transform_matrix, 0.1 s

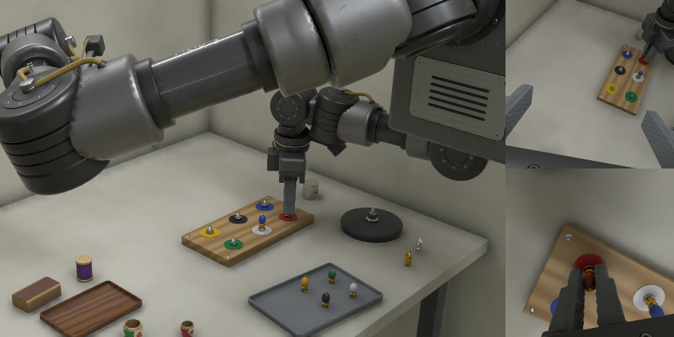R 520 -150 43, 0 0 -100, -65 76 -1, 12. L 589 198 278, 28 -74 -61, -96 -26 -11, 110. Base. Camera -351 988 771, 59 -69 -42, -75 -66 3
right matrix: -0.761 -0.649 0.003 0.520 -0.649 0.761 -0.004 -0.150 0.000 -0.005 -1.000 0.043; gripper: 0.012
left matrix: 0.078 -0.958 0.277 0.589 -0.615 -0.265 -0.742 0.198 0.784 -0.113 -0.610 0.278; gripper: 0.110
base: 0.000 0.000 0.000

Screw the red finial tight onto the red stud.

right matrix: -0.981 -0.192 0.003 0.520 -0.192 0.981 0.000 -0.150 -0.003 -0.001 -1.000 0.043; gripper: 0.008
left matrix: 0.078 -0.958 0.277 0.590 -0.615 -0.265 -0.743 0.198 0.785 -0.113 -0.610 0.278
